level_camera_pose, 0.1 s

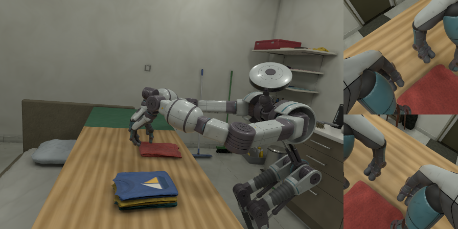R -130 460 1386, 32 95 -7, -87 26 -42, 44, tips 22 26 153, 30 90 154, 6 90 154. L -102 461 1261, 28 94 18, 96 -27 -7, 45, tips 22 -26 153, 30 -90 154, 6 -91 154. Base. Camera 551, 3 22 97, 99 -11 0
R467615596532595493413526458044t500500500i500500500m500500500 L475615565528594518596473493045t500500500i500500500m500500500 B500500500

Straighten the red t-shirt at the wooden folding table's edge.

R468614597531595494413526459036t500505500i500496500m500496500 L475614565527595517596474494036t500495500i500504500m500505500
